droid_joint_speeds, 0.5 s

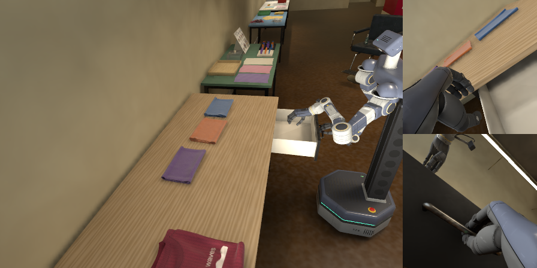R joints -34 -29 -15 75 -140 -81 143, 315 -103 707, 96 1 -28, 28 1 96, 0, tips 16 42 123, 22 50 124, 6 46 123, -13 49 121, -27 57 109. L joints 41 74 -95 116 18 -79 80, 520 104 882, 34 -1 -94, -94 0 -34, 39, tips 15 -20 124, 21 -74 126, 4 -74 125, -12 -75 122, -27 -77 109. Torso joints 480. Base. Camera 584 1703 1801, 30 -79 -54, -95 -31 -9

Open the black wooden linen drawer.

[0.00, -0.03, -0.03, 0.00, 0.00, -0.04, -0.01, 1.00, 0.000, 0.000, 0.000, 0.000, 0.000, 0.000, 0.000, 0.000, 0.000, 0.000, 0.000, 0.000, 0.000, 0.000, 0.000, 0.00, 0.00, 0.00, 0.00, 0.00, 0.00, 0.00, 0.59, 0.000, 0.000, 0.000, 0.000, 0.000, 0.000, 0.000, 0.000, 0.000, 0.000, 0.000, 0.000, 0.000, 0.000, 0.000, 0.000, 0.000, 0.000, 0.000]
